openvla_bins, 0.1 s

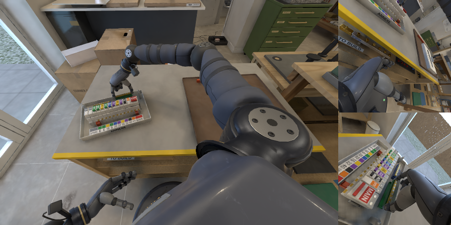R -250 -102 678, 0 61 80, -93 29 -22, 54, tips 15 0 125, 15 94 126, 7 45 63, -10 43 56, -22 42 51. L -133 271 447, 98 3 20, 16 46 -87, 96, tips 15 12 123, 21 -106 124, 4 -106 125, -13 -107 122, -28 -104 102. Base. Head -43 53. Camera 543, 0 -61 -80

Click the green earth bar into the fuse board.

129 130 130 131 125 130 105 128 128 128 128 128 128 128 128 128 128 128 128 128 128 128 128 128 128 128 128 128 255 128 128 128 128 128 128 128 128 128 128 128 128 128 128 128 128 128 128 128 128
